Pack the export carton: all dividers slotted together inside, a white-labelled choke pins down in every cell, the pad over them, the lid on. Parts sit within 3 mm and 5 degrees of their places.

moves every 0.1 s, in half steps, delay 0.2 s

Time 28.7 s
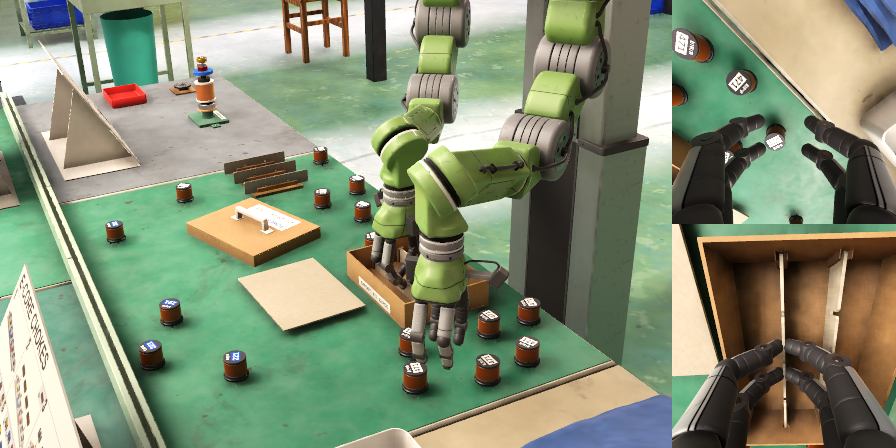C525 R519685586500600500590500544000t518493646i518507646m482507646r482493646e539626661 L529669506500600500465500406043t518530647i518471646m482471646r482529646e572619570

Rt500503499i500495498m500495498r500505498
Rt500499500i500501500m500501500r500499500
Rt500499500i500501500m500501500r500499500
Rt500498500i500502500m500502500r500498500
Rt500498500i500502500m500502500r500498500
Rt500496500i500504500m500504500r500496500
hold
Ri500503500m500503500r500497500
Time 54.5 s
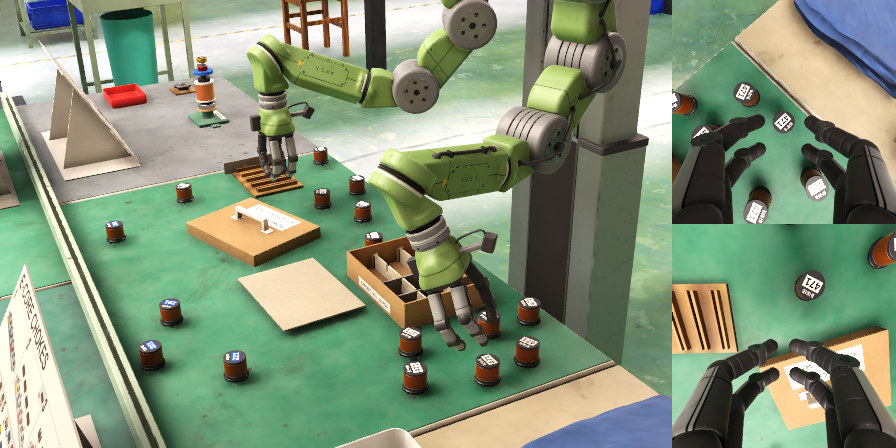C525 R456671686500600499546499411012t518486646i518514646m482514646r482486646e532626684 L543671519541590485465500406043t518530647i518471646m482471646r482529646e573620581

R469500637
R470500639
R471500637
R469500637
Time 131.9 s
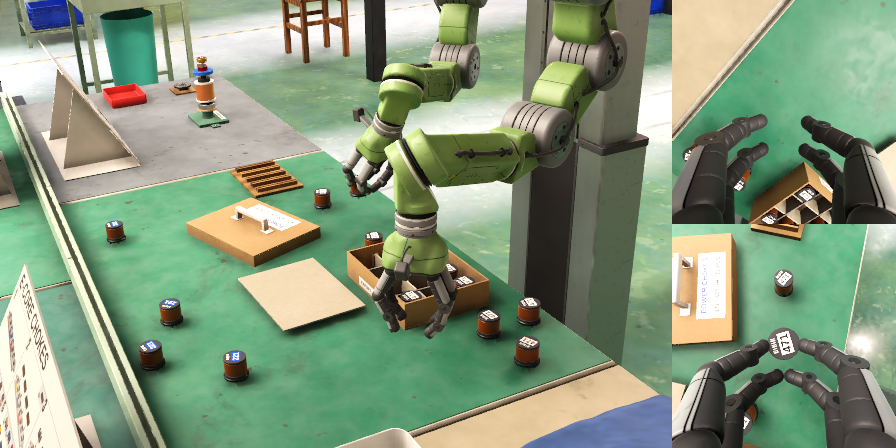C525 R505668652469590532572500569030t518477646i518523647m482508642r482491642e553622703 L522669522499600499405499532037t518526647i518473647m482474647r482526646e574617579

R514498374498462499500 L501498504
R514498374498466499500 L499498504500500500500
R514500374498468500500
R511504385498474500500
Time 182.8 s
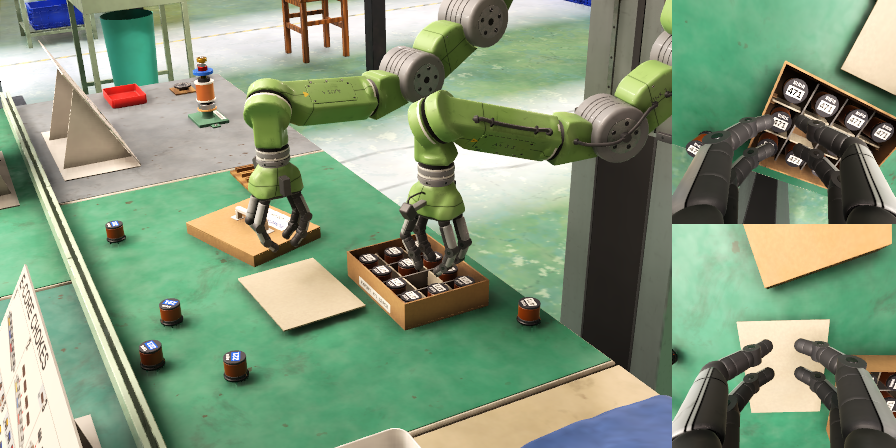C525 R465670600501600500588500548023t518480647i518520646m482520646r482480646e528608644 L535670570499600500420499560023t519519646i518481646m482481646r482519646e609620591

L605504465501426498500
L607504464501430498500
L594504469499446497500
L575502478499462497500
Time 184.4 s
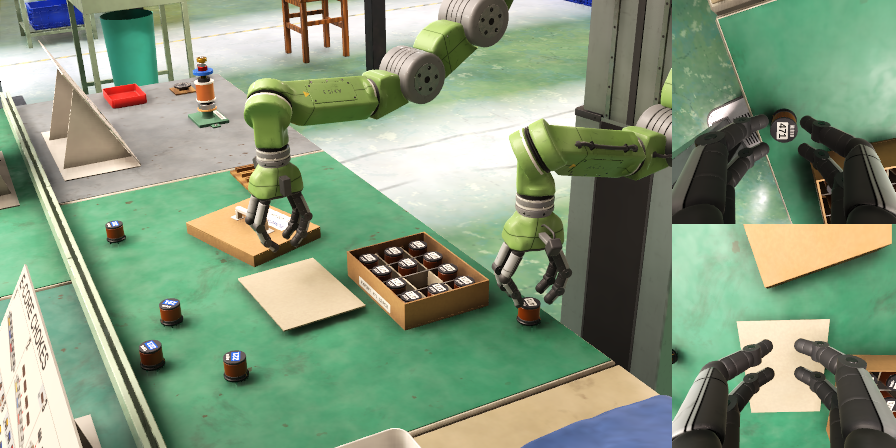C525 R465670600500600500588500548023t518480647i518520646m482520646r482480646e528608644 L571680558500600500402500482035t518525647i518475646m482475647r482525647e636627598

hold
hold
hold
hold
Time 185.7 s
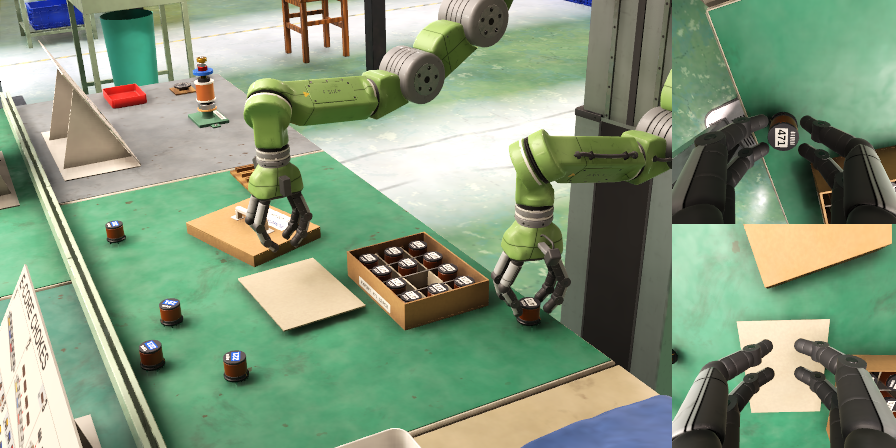C525 R465670600500600500588500548023t518480647i518520646m482520646r482480646e528608644 L571683558500600500402500482035t518525647i518474646m482475647r482525647e636628598

L502498501t500495500i500510500m500506500r500494500
Li500502500m500501500r500495500
Lt500495498i500507497m500508497r500493497
Lt500488495i500513494m500516493r500485493
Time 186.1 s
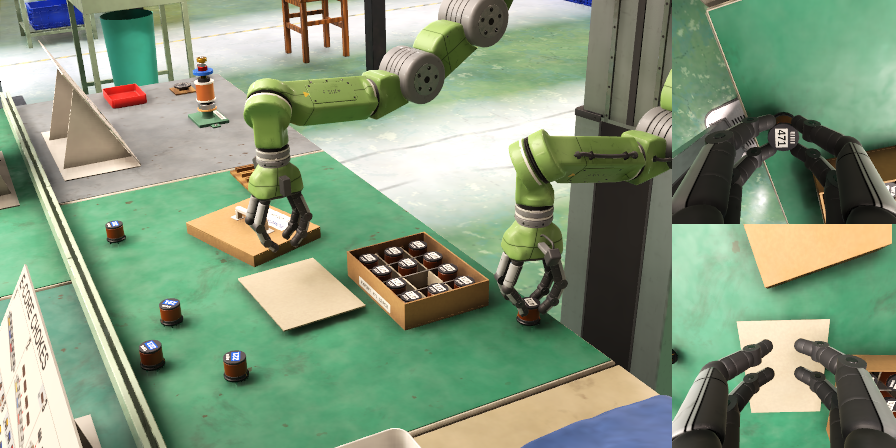C525 R465670600500600500588500548023t518480647i518520646m482520646r482480646e528608644 L571683558500600500402500482016t518515647i518483647m482484647r482515647e636628598

Lt500487494i500516493m500518492r500484492
L502490501t500490496i500512495m500514494r500488495
L502476501i500512495
L502456501t500492497
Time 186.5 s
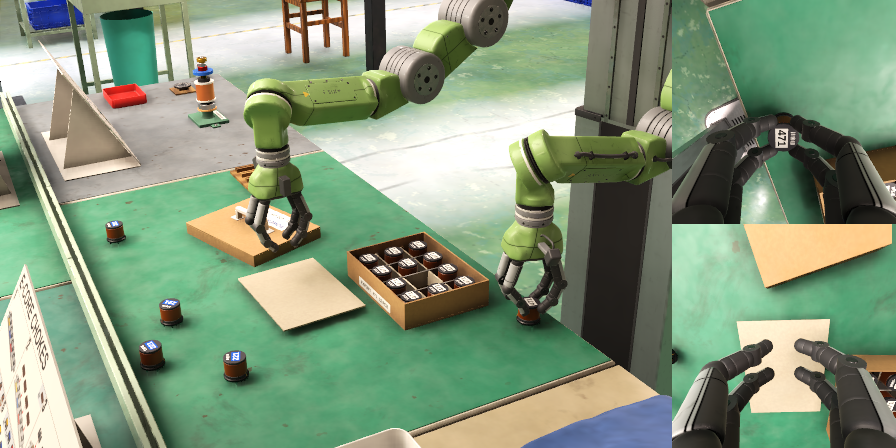C525 R465670600500600500588500548023t518480647i518520646m482520646r482480646e528608644 L571683558500600500402500482013t519514646i518485646m482486646r482513646e636628598

L502434501
L481428514500496500500t500490496i500514494m500515494r500486494
L443438536501490498500t499489495i500516493m500517493r500484493
L406460555501484498500t499487494i500518492m500519491r500483492
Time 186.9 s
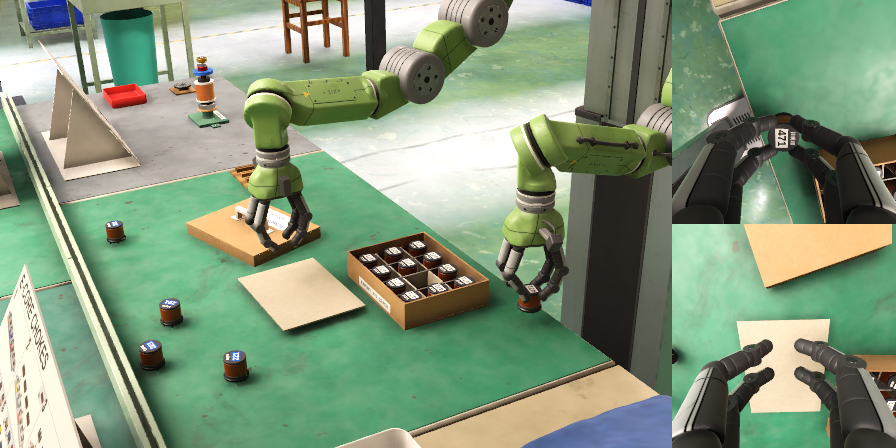C525 R465670600500600500588500548023t518480647i518520646m482520646r482480646e528608644 L571675558500600500402500482013t519514646i518485646m482486646r482513646e636626598

L387480564500478500500
L382494571500476500500m500519492
L381498573502476501500
L393504567501478503500
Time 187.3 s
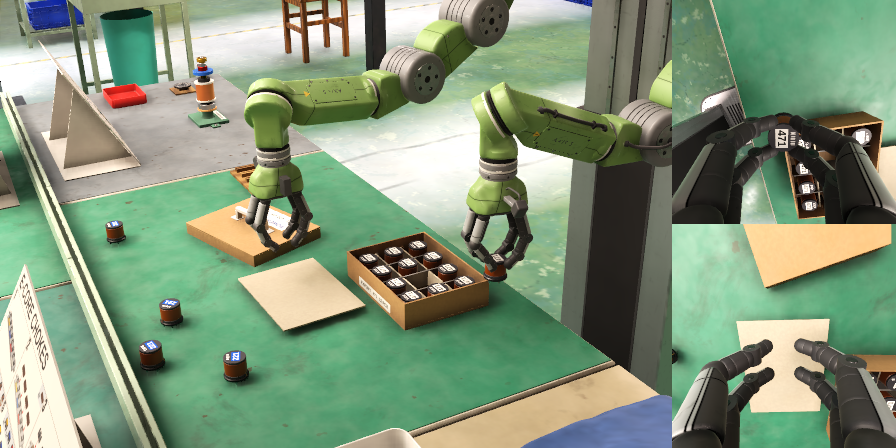C525 R465670600500600500588500548023t518480647i518520646m482520646r482480646e528608644 L554666567501600499404501471012t519513646i518485646m482486646r482513646e624624593

L413510554501484503500
L443512536501490503500
L476506516
L497502503
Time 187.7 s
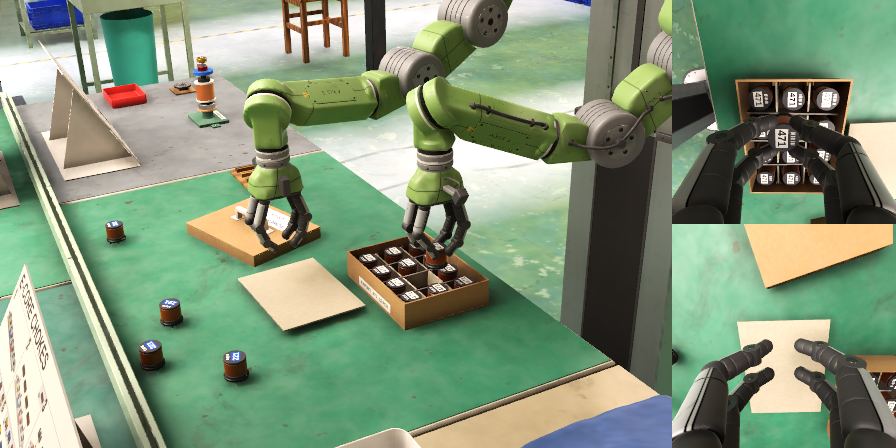C525 R464671600500600500588500548023t518480647i518520646m482520646r482480646e528608644 L532667581501600500409501458012t519513646i518485646m482486646r482513646e606622593

hold
hold
hold
hold
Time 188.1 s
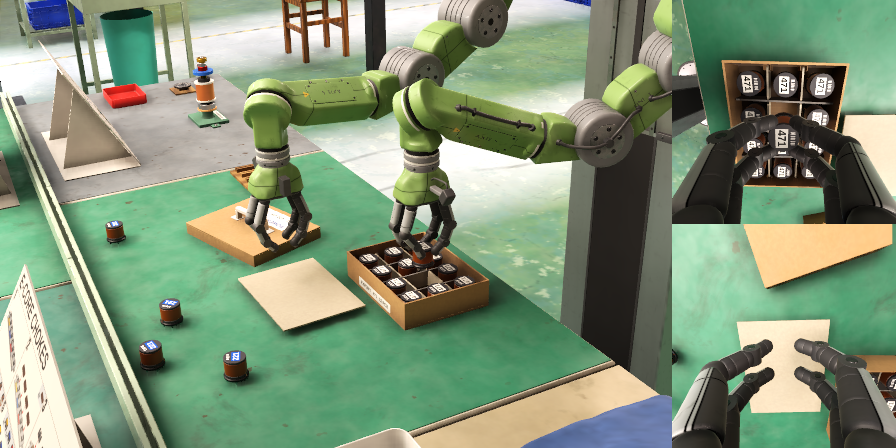C525 R464670600500600500588500548023t518480647i518520646m482520646r482480646e528608644 L528668583501600500410500456012t519513646i518485646m482486646r482513646e603622593

hold
L503498499
hold
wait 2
L502524501500502500500
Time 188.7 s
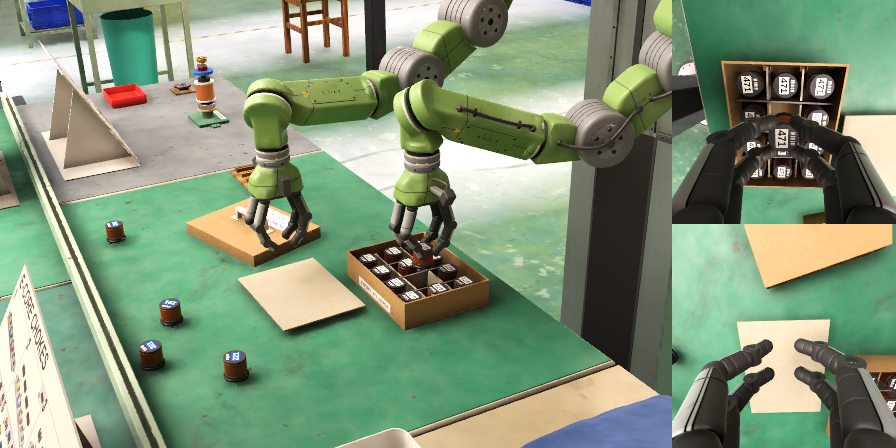C525 R464670600500600500588500548023t518480647i518520646m482520646r482480646e528608644 L528668582500600500410500456012t519513646i518485646m482486646r482513646e603622593

L502548501500504500500
L502558501
L500548500
L502536501
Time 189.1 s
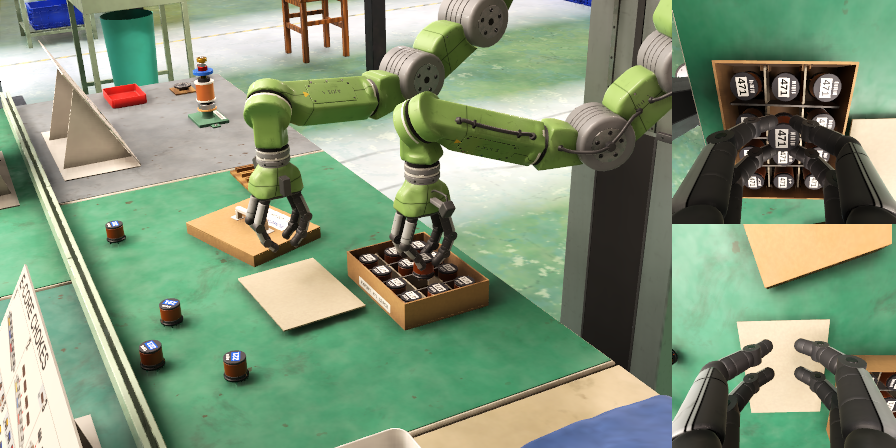C525 R464670600500600500588500548023t518480647i518520646m482520646r482480646e528608644 L528675582501600500409501458012t519513646i518485646m482486646r482513646e604624593

L502522501
L504510502
hold
hold
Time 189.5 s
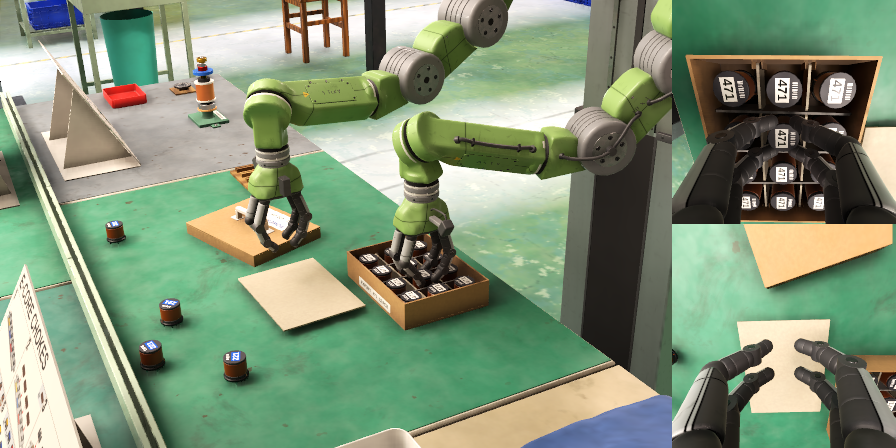C525 R464670600500600500588500548023t518480647i518520646m482520646r482480646e528608644 L528682583501600500409501458012t519513646i518485646m482486646r482513646e604626593

L503498499
Rt500499500i500501500m500501500r500499500
Rt500487503i500513503m500513503r500487503
Rt500459502i500541502m500541502r500459502
Rt500438492i500563493m500567491r500434491
Rt500436480i500567482m500569480r500431480
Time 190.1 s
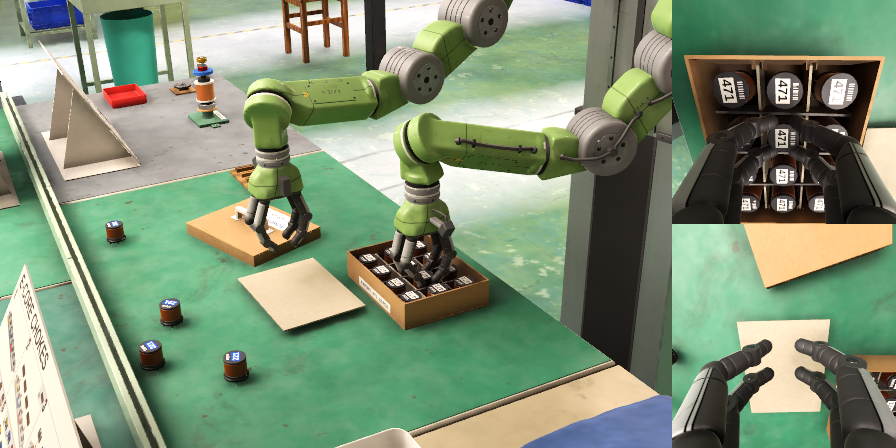C525 R464670600500600500588500548028t518478647i518522647m482522647r482478647e528608644 L528682582500600500409500458012t519513646i518485646m482486646r482513646e605626593

Rt500456480i500549479m500548479r500451479
Rt500477486m500524485
Rt500490492
Rr500498498
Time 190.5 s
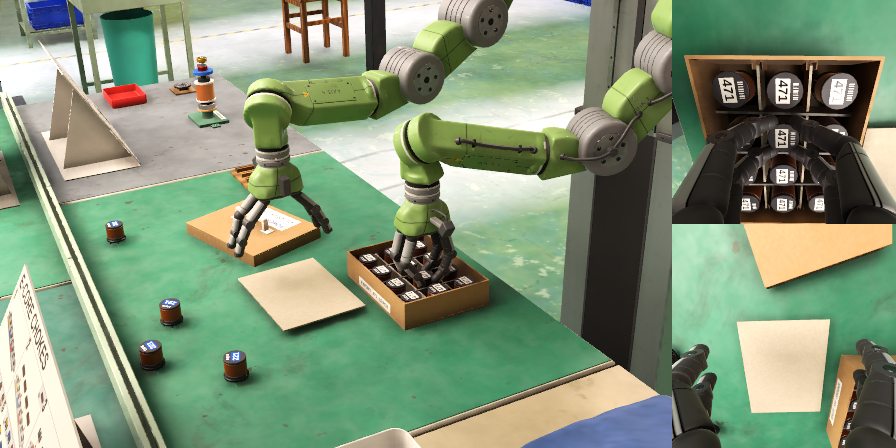C525 R464670600500600500588500548126t518409635i518592636m482594635r482406635e528608644 L528682582500600500409500458012t519513646i518485646m482486646r482513646e605626593

hold
Rt500503502i500497502m500497502r500503502 Lt499491496i501514494m501514494r501487495
Rt500505504i500495503m500494503r500506503 Lt500497499i500505499m500505499r500496499
Rr500505503 Lt500501500i500499500m500499500r500501500
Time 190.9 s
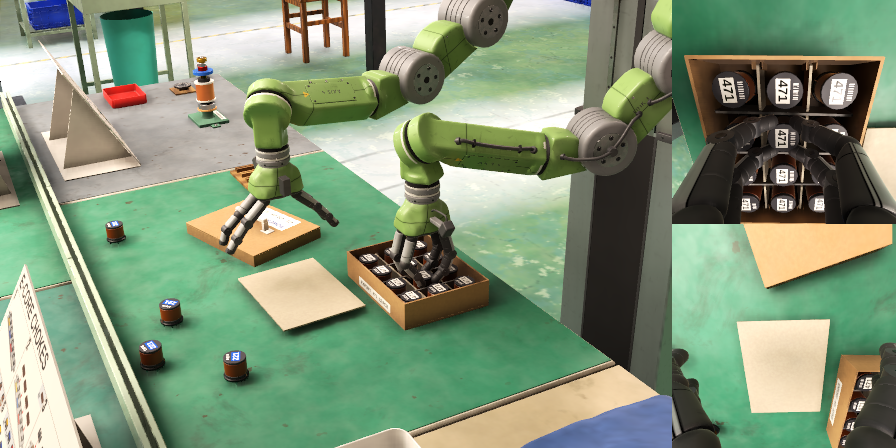C525 R464670600500600500588500548126t518399627i518602629m482602629r482398629e528608644 L528682582500600500409500458012t519513646i518485646m482486646r482513646e605626593

Rt500504503i500495503m500496502r500504502 Lt500501500m500499500r500501500
Rt500503502i500498501r500501501 Lt500501500i500498500m500498500r500501500
Rt500507505i500493505m500493505r500507505 Lt500502500i500498500m500498500r500502500
Rt500501501i500499501m500498502r500501501 Lt500503500i500497500m500497500r500503500
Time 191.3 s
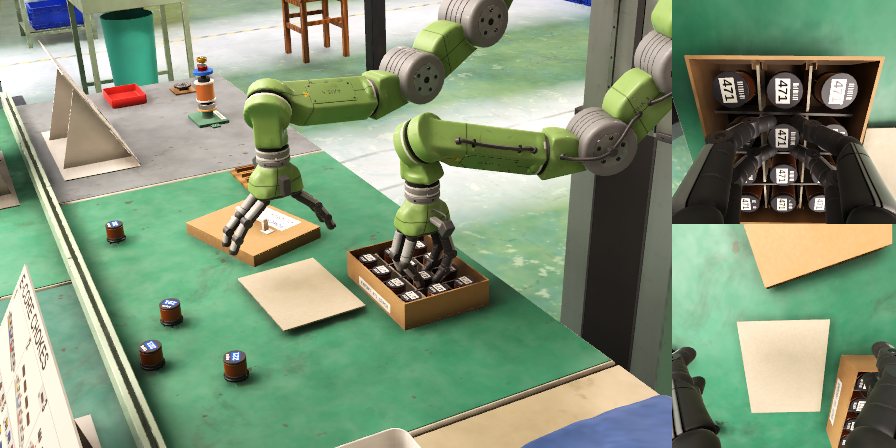C525 R464670600500600500588500548126t518404632i518596633m482595633r482404633e528608644 L528682582500600500409500458016t519515646i518484646m482485647r482515646e605626593

Rt500504503i500492505m500491505r500508505 Lt500503499m500497499r500503499
Rt500498499i500501499m500502498r500499498 Lm500499499
Rt500502501i500497501m500497501r500503501 Lt500501500i500500499m500498500r500502500
Rt500498499i500503497m500505497r500497497 Li500500501
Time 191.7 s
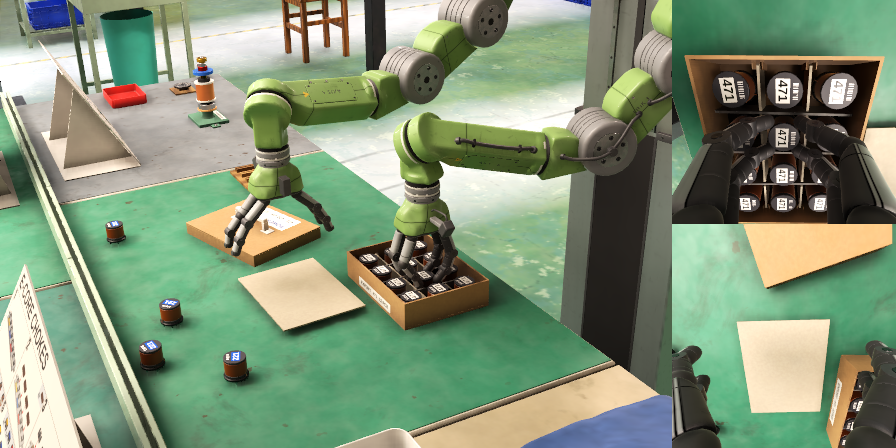C525 R464670600500600500588500548126t518408635i518591636m482590637r482409636e528608644 L528682582500600500409500458021t519518646i518481646m482482646r482518646e605626593

Rm500503498 Lt500501501i500500501
R502502501i500503498 L502496501i500499501
R502522501 L502480501r500501500
R504542502 L503460497
R504556502 L515440480
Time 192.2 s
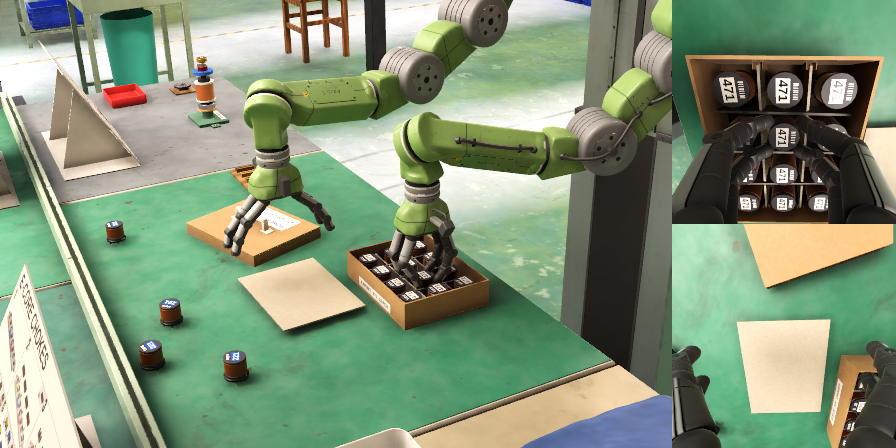C525 R464671600500600500588500548126t518407634i518593634m482593634r482407634e528608644 L528682583500600500409500458023t519520646i518480647m482480646r482519646e604626593

R502556501 L533436460
R504558502 L554456432
R504552502 L567482411
R503540499 L573496401
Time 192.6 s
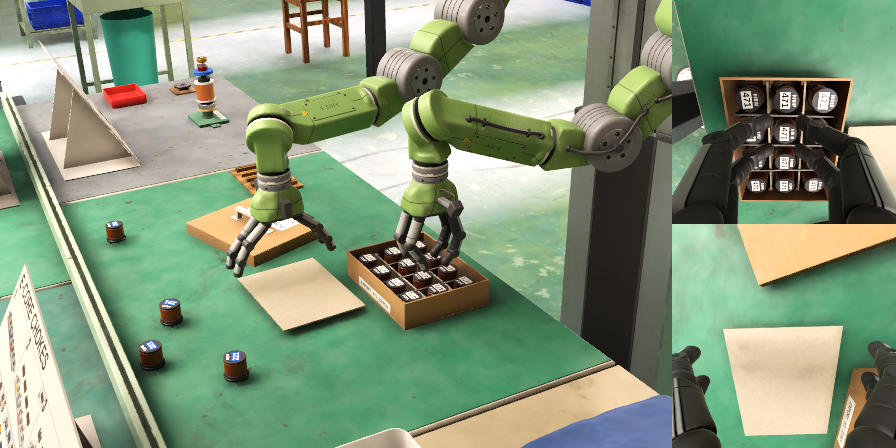C525 R464683600501600500588499548126t518407634i518593634m482594634r482407634e527609643 L532670577500600500409500458024t519520646i518480647m482480646r482520646e606624592

R503526499 L576498400
R502512501 L576500400
L573500403
L562498418
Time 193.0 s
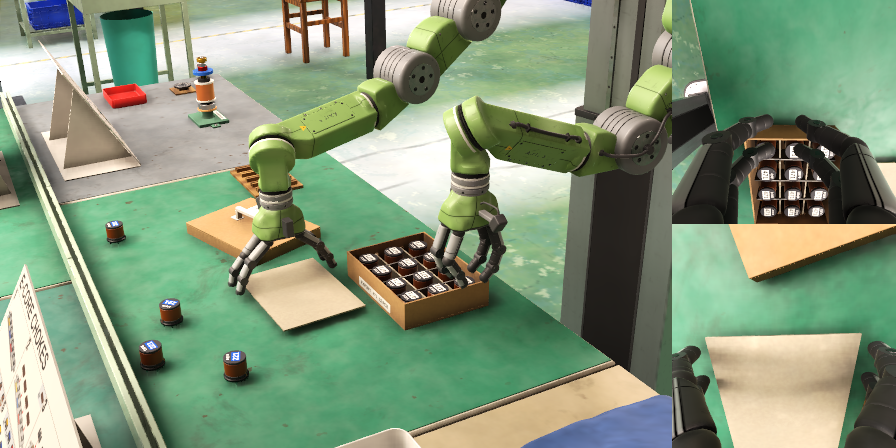C525 R465691600501600500588499548126t518407634i518594634m482594634r482407634e526608642 L547669557500600501409500457024t519520646i518480647m482480646r482520646e615624589

L549498438
L528498466
hold
hold
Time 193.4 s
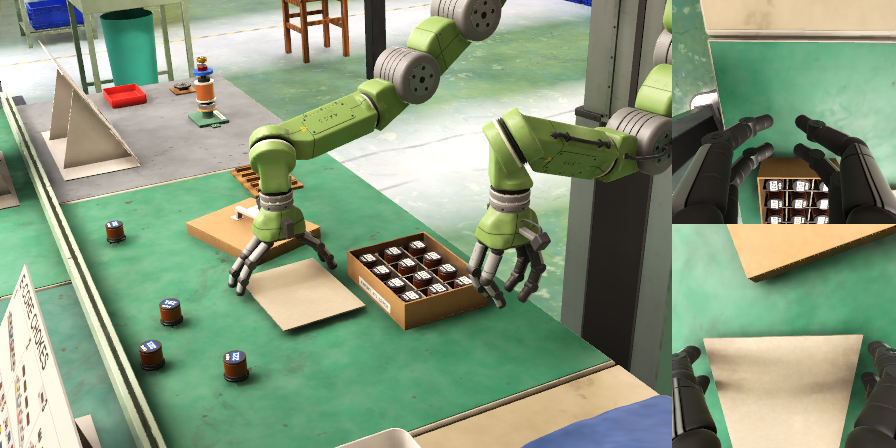C525 R464691600501600500588500548126t518407634i518594634m482594634r482407634e526608642 L558669542500600501409500457024t519520646i518480647m482480646r482520646e619624586

hold
hold
hold
hold
